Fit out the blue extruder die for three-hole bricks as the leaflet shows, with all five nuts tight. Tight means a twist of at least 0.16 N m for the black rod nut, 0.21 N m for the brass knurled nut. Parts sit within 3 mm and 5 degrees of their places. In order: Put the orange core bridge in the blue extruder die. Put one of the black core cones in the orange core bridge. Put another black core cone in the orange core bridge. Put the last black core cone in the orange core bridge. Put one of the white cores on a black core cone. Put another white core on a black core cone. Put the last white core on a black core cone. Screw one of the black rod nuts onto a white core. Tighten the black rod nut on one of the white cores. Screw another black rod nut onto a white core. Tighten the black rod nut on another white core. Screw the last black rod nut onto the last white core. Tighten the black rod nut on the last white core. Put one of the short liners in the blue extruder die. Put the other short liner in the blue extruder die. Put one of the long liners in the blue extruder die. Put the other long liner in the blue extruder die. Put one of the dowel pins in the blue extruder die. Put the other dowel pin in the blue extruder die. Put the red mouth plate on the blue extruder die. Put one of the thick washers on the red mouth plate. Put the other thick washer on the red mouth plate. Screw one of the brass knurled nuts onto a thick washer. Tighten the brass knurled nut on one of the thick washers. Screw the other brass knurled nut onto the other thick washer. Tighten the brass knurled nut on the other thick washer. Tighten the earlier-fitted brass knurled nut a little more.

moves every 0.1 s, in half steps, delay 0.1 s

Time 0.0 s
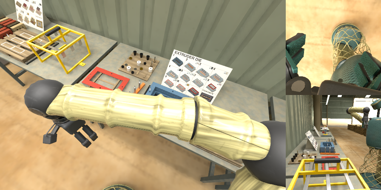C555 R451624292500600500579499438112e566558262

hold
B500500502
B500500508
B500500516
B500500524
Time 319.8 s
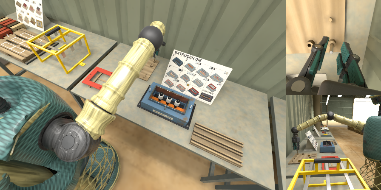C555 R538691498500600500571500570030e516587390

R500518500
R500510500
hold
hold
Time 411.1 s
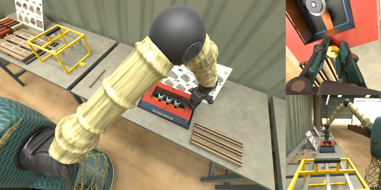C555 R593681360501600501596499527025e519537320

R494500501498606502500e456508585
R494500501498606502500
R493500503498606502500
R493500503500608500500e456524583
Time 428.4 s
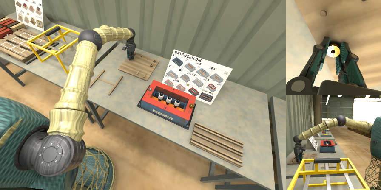C555 R484706503500600500547501412025e441601401

hold
hold
hold
R500484500
R500466498500496500500
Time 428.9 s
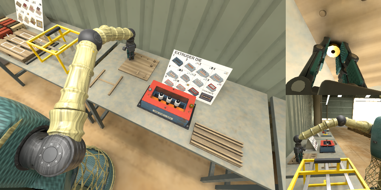C555 R484705503500600500547500412025e440600401

R505438487500486500500
R511424470500470500500
R523428441500444498500e515392468
R530448418498418500500e530384455
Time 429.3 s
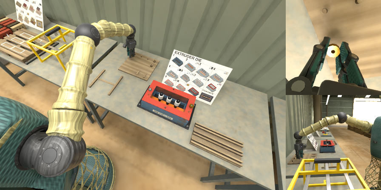C555 R486693499500600501561501421025e441583397

R534466407498406500500
R534478405498404500500
R534480405498402500500
R534480405498402500500
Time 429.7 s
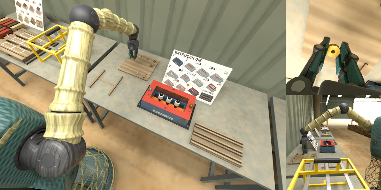C555 R493686479500600501598500478025e451561385

R537480404498402500500
R537480404496402499500
R534480405498402500500
R534480405498404500500
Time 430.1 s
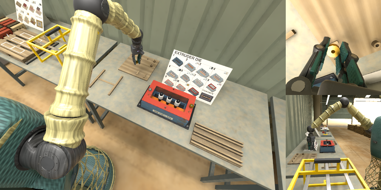C555 R501682459501600501587499549025e468545370

R537480404498404500500e586450420
R536482405498404502500e587458416
R534482405498404502500
R536480405498402500500
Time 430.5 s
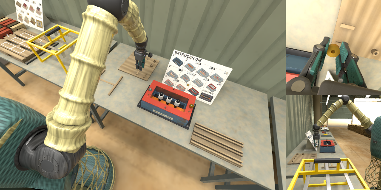C555 R507679441500600501541499591025e482538357

R537480404498402500500
R536482405498404500500
R536482405498404500500
R536482405498404500500
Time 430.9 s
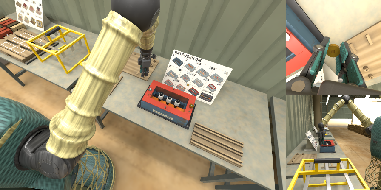C555 R516674418500600501461499592025e507532329

R534482405498404500500
R534484409498408500500
R528498426498426500500
R521514449498448500500
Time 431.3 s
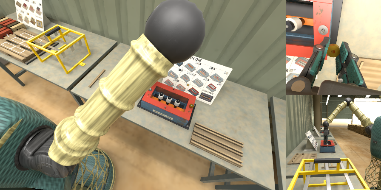C555 R523671398499600501411499546025e525536304

R512520474496472499500
R504516491498490500500
R498508498
hold
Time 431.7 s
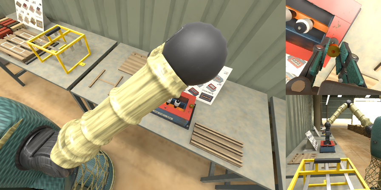C555 R525675393499600500404499528025e528539302

hold
hold
R500508500
R500516500
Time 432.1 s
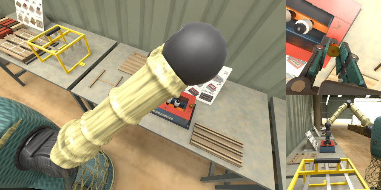C555 R525675393499600500404499529025e528538302

R500522500
R500524500
R498520500
R498512500
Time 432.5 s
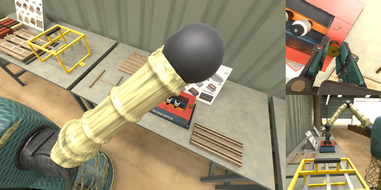C555 R525680393499600500404499529025e529540305

hold
R500502500
hold
hold
R500502500500544500500e466474527
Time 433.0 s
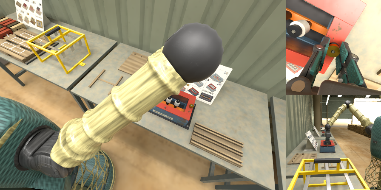C555 R525681393499600500404499529025e529541305

R498502500500590500500
R498502500498610498500
R498502500498610498500
R498502500500610500500
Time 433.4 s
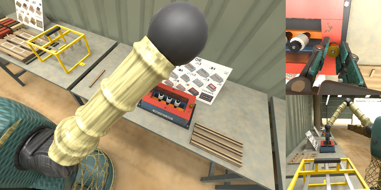C555 R525681393499600501439499579025e515531315

R498502500500612500500
R498502500498610500500
R498502500498610500500
R498502500498612500500
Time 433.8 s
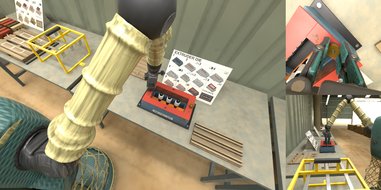C555 R525681393499600501516499599025e500526326

R498502500498612500500e415488564
R496504499498610500500
R496504499498610500500
R496504499498610500500
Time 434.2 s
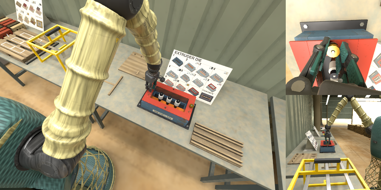C555 R525681393500600501583499555025e484524338

R496504499498612500500
R496504499498610500500
R496504499498610500500
R496504499498612502500e421524563
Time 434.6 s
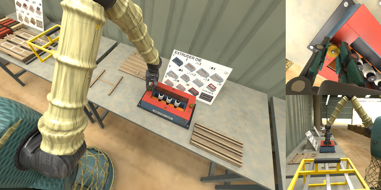C555 R525681393501600501597499476025e469525349

R496504499500612502500
R496504499500610500500
R496504499498610500500
R496504499498612502500e421544563
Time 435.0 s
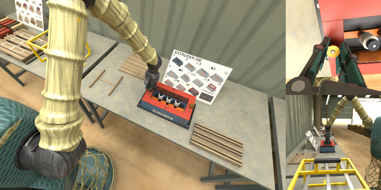C555 R525681393501600501549500413025e454531360

R494504501498610500500
R494504499498610500500
R494504499500612500500e435554554
R494504499500610502500
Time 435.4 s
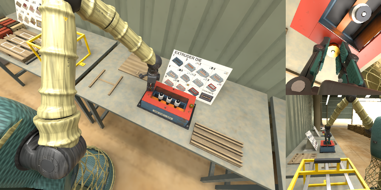C555 R525681393500600500469500405025e439541372

R494504499498610502500
R494504499498610500500e448558542
R494504499500610500500
R494504499500602502500e460554534
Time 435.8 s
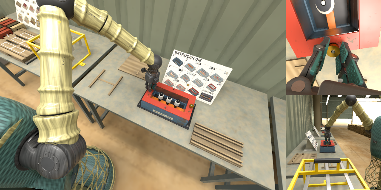C555 R526681393500600500409500458025e429552380

R494504499500596502500e470544526
R494504501498592502500e490516508
R494506501498592502500
R494506499500592502500e500502502
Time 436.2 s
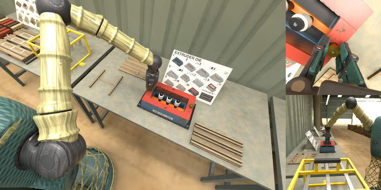C555 R526681393500600500404500527025e424558383

R494504501500594500500e500502502
R494506499500590502513e507494497
R494506501500562502500e509488494
hold
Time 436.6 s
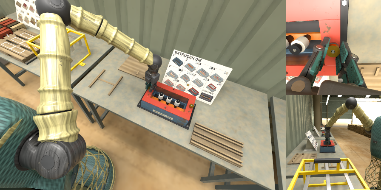C555 R525681393500600500441500580030e425557383

R498498500500504500500
R500498498500498500500
R500498500500462500500
R500500500500418500500
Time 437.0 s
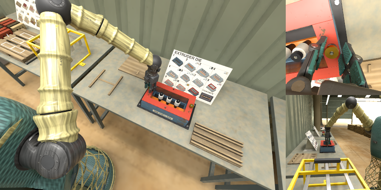C555 R525681393500600500444500583038e426556382

R500498500502394500500e542452468
R500498498502390502500
R498498500500390500500
R500498500500388500500
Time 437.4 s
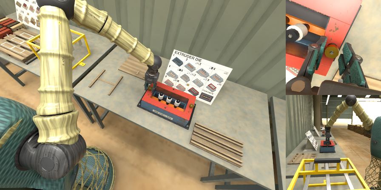C555 R525681393499600500402499517038e437544374

R500498500500390500500
R500498500500390500500
R498500500500388500500
R498500500500388500500e565462452
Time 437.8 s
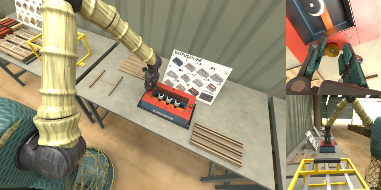C555 R525681393500600500415500448038e446536366

R500498500500390500500
R500498500500390500500
R500498500500388500500
R500500500500390500500
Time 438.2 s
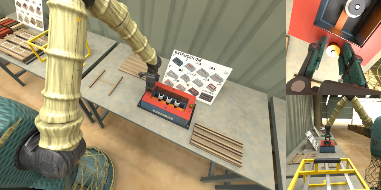C555 R525681393501600500492500400038e465527353

R500498500500390500500
R498498500498390500500
R500498500500390500500
R500500500500390500500
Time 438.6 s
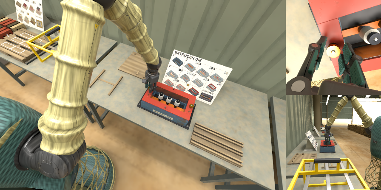C555 R525681393501600500568499427038e480524341

R500500498500392500500
R500500500498390500500
R500498500498390500500
R500500500500390500500
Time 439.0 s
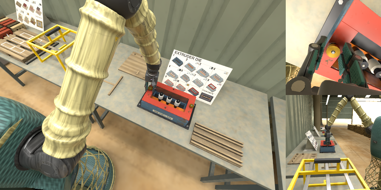C555 R525681393501600500600499500038e494525331

R500500500500390500500
R500500500500390500500
R498498500500390500500
R498498500500390500500
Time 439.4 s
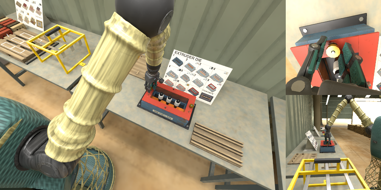C555 R525682393501600501567499574038e511530319

R500500500498390500500
R500500500498390500500
R500500500500392500500
R498500500500392500500
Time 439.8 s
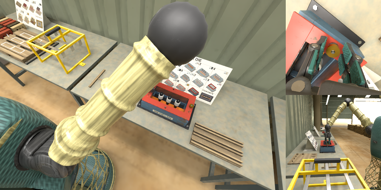C555 R525681393500600500490500600038e527539308

R498500500500390500500
R500500500498388500500e565562454
R500500500498388500500
R500500500500394500500
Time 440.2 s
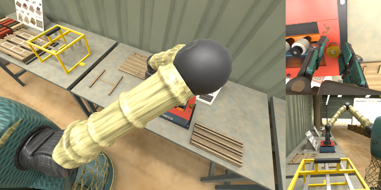C555 R525681393500600500420500560038e540551298

R498498502500428500500
R496498501500470500500
hold
R498500500500500500462
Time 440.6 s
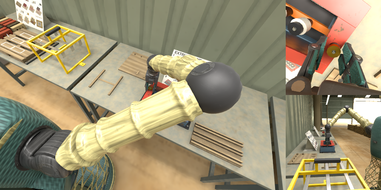C555 R525681393500600500402500521038e544555296

hold
hold
hold
hold
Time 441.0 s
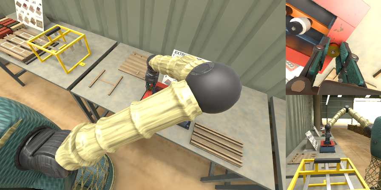C555 R525681393500600501402500521025e544555296

hold
R500500500500546500500e485482511
R500500500500592500500
R500500500500612500500
R500500500500614500500
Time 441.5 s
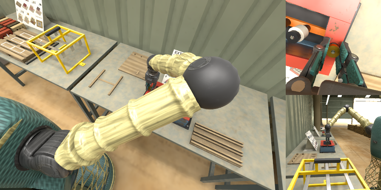C555 R525681393499600501420499560025e538548300

R498500500500612500500
R498500500500612500500e435446546
R498500500500612498500
R498500500498612498500
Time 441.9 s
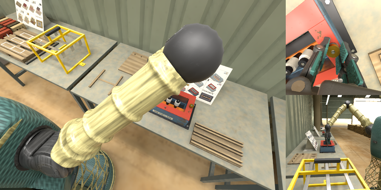C555 R525682393499600501481499598025e528540307

R498500500498612500500
R498500500500610500500
R498500500500610500500
R498500500498610500500
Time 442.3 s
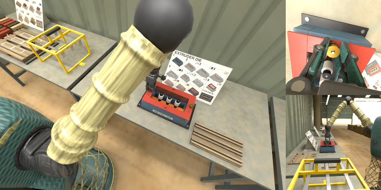C555 R525682393500600501568499574025e508529321

R498500500498610500500
R498500500498610500500
R498500500498610500500
R498500500498610500500
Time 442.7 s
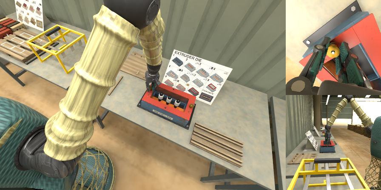C555 R525682393500600501600500500025e492525332

R496500499498610500500
R496500499498610500500
R496500499498612500500
R496500499498610500500
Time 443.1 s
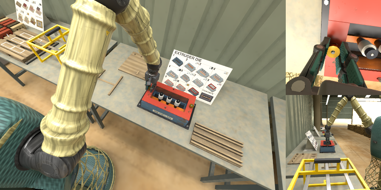C555 R525682393500600500568500426025e477525344

R496500499498610500500
R496500499500610500500
R496500499500610500500
R496500499498612500500
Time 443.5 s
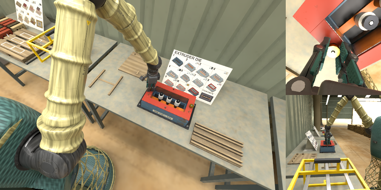C555 R525682393500600500491500400025e462528355

R496500499498610500500
R496500499500610500500
R496502499500610500500
R494502499498610502500
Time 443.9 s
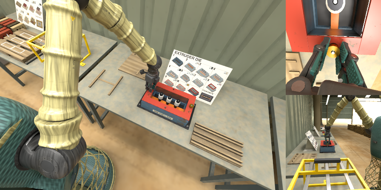C555 R525682393500600500420500440025e447536366

R494502499498610502500
R494502499500610500500
R494502499500610500500
R494502499498610502500
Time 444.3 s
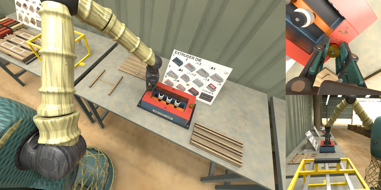C555 R525682393500600501402500518025e434546376

R494502499498610502500e451556539
R494502499500604502513
R494502501500566502500
hold
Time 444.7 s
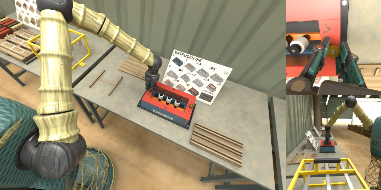C555 R525682393500600501442499581036e426555382

hold
R501500496500492500500
R500498498500454500500e510484490
R498498500500412500500
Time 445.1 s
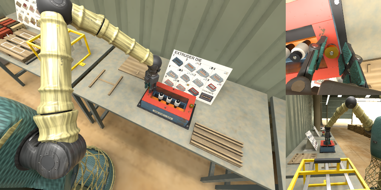C555 R525682393500600501440499580038e427554381

R500498500500392500500
R500498498500388500500
R500498498500390500500e549452463
R500498500500390500500
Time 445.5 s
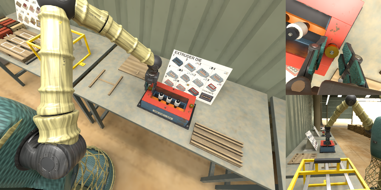C555 R525682393499600500401500513038e437544374

R500498500500390500500
R500500500500390500500
R500500500500390500500
R498498500500390500500
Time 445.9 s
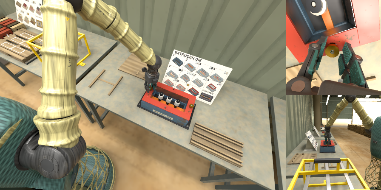C555 R525682393500600499423500436038e451534364

R498498500500390500500
R500498500500390500500
R500498500500390502500
R500498500500390502500
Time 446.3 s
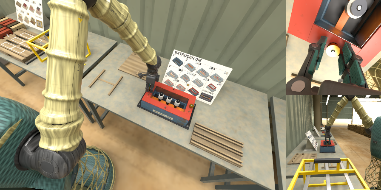C555 R525682393501600500495500400038e466527352

R500498500500390500500
R500500500500390500500
R500500500500390500500
R500498500500390500500
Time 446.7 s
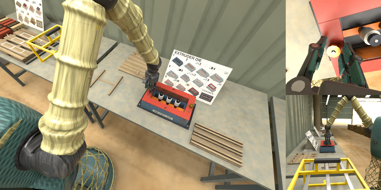C555 R525682393501600500570499429038e481525341

R500498498500392500500
R498498500500392500500
R498500500500390500500
R500500500500390500500
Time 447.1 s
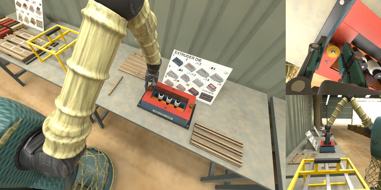C555 R525682393501600500600499504038e496526330

R502500500500390500500
R500500500500390500500
R498498500500392500500
R498498500500390500500
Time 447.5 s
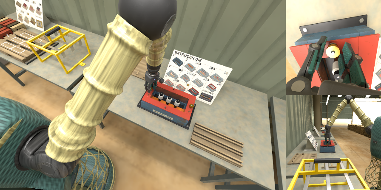C555 R525682393500600501565499576038e512530318

R500500500500390500500
R500500500500390500500
R500500500498390500500
R500500500498390500500
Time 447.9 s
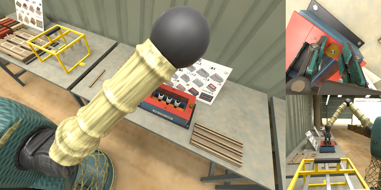C555 R525682393500600501498499600038e524537309

R498500500500390500500
R498500500500390500500
R498500500500390500500
R500500500500398500500
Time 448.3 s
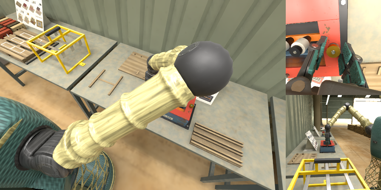C555 R525682393500600500419500558038e540551298

R500500500500436500500e529536480
R498498500500476500500
hold
R498498500500500500462
